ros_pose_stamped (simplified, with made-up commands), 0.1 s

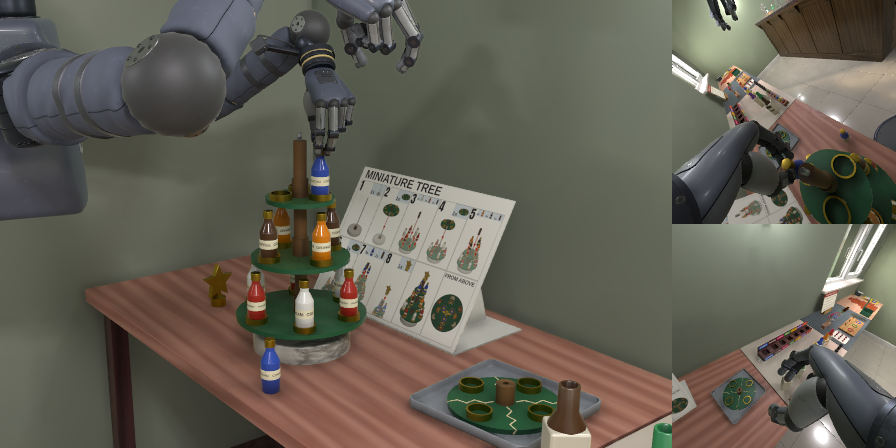R 476 -337 1334, 31 29 -90, 69 -72 0, 43, tips 14 18 124, 24 75 125, 6 76 125, -10 40 66, -22 39 60. L 533 43 1155, -2 -1 -100, 2 100 -1, 11, tips 15 -33 125, 25 -59 125, 7 -59 125, -10 -43 56, -22 -42 51. Base. Camera 34 -1324 1409, 35 90 -26, 93 -36 0
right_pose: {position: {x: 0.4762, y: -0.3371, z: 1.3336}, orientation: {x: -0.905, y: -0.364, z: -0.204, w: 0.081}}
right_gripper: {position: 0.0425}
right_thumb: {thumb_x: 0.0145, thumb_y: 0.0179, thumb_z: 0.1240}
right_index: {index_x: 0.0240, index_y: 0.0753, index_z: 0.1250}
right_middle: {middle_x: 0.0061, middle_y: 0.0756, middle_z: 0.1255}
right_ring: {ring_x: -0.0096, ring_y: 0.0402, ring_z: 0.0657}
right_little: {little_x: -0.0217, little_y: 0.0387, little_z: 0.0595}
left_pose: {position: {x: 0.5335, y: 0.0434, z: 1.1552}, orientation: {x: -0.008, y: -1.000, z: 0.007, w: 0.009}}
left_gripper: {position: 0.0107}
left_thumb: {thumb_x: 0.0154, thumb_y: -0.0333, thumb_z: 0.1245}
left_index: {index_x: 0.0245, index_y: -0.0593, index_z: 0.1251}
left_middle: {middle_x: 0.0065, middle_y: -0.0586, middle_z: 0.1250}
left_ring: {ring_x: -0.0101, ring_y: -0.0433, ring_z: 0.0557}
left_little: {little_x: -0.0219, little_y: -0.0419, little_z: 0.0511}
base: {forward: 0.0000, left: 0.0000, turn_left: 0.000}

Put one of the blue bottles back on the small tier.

right_pose: {position: {x: 0.4760, y: -0.3372, z: 1.3335}, orientation: {x: -0.905, y: -0.363, z: -0.204, w: 0.081}}
right_gripper: {position: 0.0426}
right_thumb: {thumb_x: 0.0146, thumb_y: 0.0179, thumb_z: 0.1240}
right_index: {index_x: 0.0240, index_y: 0.0749, index_z: 0.1250}
right_middle: {middle_x: 0.0060, middle_y: 0.0760, middle_z: 0.1251}
right_ring: {ring_x: -0.0097, ring_y: 0.0403, ring_z: 0.0648}
right_little: {little_x: -0.0215, little_y: 0.0387, little_z: 0.0595}
left_pose: {position: {x: 0.5337, y: 0.0432, z: 1.1622}, orientation: {x: -0.008, y: -1.000, z: 0.007, w: 0.009}}
left_gripper: {position: 0.0148}
left_thumb: {thumb_x: 0.0154, thumb_y: -0.0308, thumb_z: 0.1245}
left_index: {index_x: 0.0245, index_y: -0.0619, index_z: 0.1251}
left_middle: {middle_x: 0.0065, middle_y: -0.0612, middle_z: 0.1250}
left_ring: {ring_x: -0.0102, ring_y: -0.0436, ring_z: 0.0555}
left_little: {little_x: -0.0215, little_y: -0.0419, little_z: 0.0511}
